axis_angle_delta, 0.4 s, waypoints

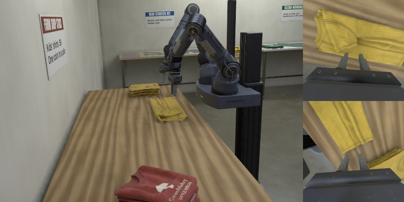R 355 -225 137, 14 0 -99, 92 -36 13, 30. L 358 57 121, 7 0 -100, 12 -99 1, 34. Base. Camera 687 1838 588, -10 -96 -27, -99 12 -5

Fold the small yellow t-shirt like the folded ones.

right position: -1.4 0.0 -0.5; rotation: 0.12 0.04 -0.99 15.9
left position: 3.9 -6.3 -0.1; rotation: 0.03 0.76 -0.65 3.4
base: 0.0 0.0 0.0
